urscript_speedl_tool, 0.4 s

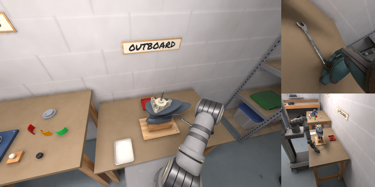R 444 820 437, 0 100 0, 51 0 86, 19, tips 14 18 91, 14 61 91, 5 37 62. Base. Head -12 44. Camera 818, 0 69 72, 100 0 0

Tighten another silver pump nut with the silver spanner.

speedl(in_tool([0.000, 0.000, 0.000, 0.00, 0.00, 0.00]), a=5)
rq_move(222)
set_thumb([0.000, 0.000, 0.000])
set_index([0.003, -0.011, -0.001])
set_middle([0.000, 0.000, 0.000])
set_base([0.000, 0.000, 0.000])
set_head([0.00, 0.00])
